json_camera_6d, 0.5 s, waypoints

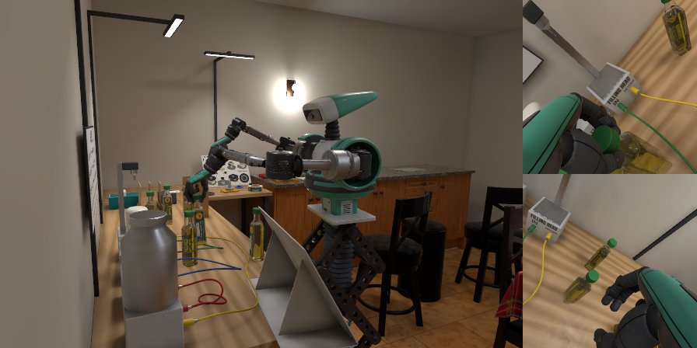R -213 -57 1725, 0 99 14, -98 3 -20, 31, tips 15 24 124, 24 70 125, 6 70 125, -10 40 66, -21 39 60. L -266 108 1420, 0 99 15, 100 -1 6, 18, tips 15 -30 124, 24 -62 126, 6 -64 125, -10 -43 56, -22 -42 51. Base. Camera 547, 1 -99 -15
{"right": {"position": [-0.213, -0.057, 1.725], "rotation": [0.200, 0.138, -0.970, -0.980, 0.027, -0.198], "gripper": 0.031, "thumb": [0.015, 0.024, 0.124], "index": [0.024, 0.070, 0.125], "middle": [0.006, 0.070, 0.125], "ring": [-0.010, 0.040, 0.066], "little": [-0.021, 0.039, 0.060]}, "left": {"position": [-0.266, 0.108, 1.420], "rotation": [-0.063, -0.149, 0.987, 0.998, -0.011, 0.062], "gripper": 0.018, "thumb": [0.015, -0.030, 0.124], "index": [0.024, -0.062, 0.126], "middle": [0.006, -0.064, 0.125], "ring": [-0.010, -0.043, 0.056], "little": [-0.022, -0.042, 0.051]}, "base": [0.000, 0.000, 0.000]}

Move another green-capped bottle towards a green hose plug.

{"right": {"position": [-0.212, -0.057, 1.725], "rotation": [0.200, 0.137, -0.970, -0.980, 0.026, -0.199], "gripper": 0.031, "thumb": [0.015, 0.024, 0.124], "index": [0.024, 0.070, 0.125], "middle": [0.006, 0.070, 0.126], "ring": [-0.010, 0.040, 0.066], "little": [-0.021, 0.039, 0.060]}, "left": {"position": [-0.276, 0.141, 1.422], "rotation": [-0.063, -0.151, 0.987, 0.998, -0.003, 0.063], "gripper": 0.003, "thumb": [0.018, -0.055, 0.114], "index": [0.021, -0.045, 0.120], "middle": [0.006, -0.050, 0.119], "ring": [-0.010, -0.044, 0.056], "little": [-0.021, -0.041, 0.052]}, "base": [0.000, 0.000, 0.000]}
